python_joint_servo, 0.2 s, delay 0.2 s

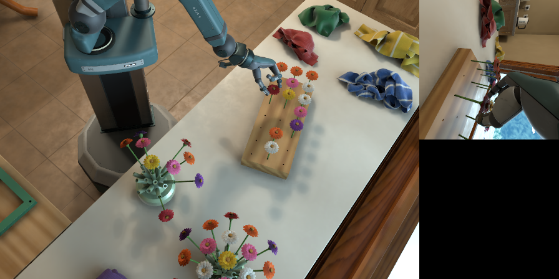R joints -70 38 113 -30 -63, 294 582 139, 69 33 -65, -43 90 0, 26, tips 15 17 124, 15 74 126, 7 44 74. Torso joints 618. Base. Camera 1047 192 1177, -49 11 -87, 18 98 3
arm.servo_j([-1.226, 0.656, 1.980, -0.524, -1.100])
arm.gripper.move(0.026)
arm.move_thumb(0.015, 0.017, 0.124)
arm.move_index(0.015, 0.074, 0.126)
arm.move_middle(0.007, 0.044, 0.074)
torso.move(0.618)
base.move(0.000, 0.000, 0.000)

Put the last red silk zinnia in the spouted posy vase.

arm.servo_j([-1.225, 0.621, 1.987, -0.496, -1.101])
arm.gripper.move(0.010)
arm.move_thumb(0.015, 0.024, 0.123)
arm.move_index(0.016, 0.067, 0.125)
arm.move_middle(0.007, 0.044, 0.071)
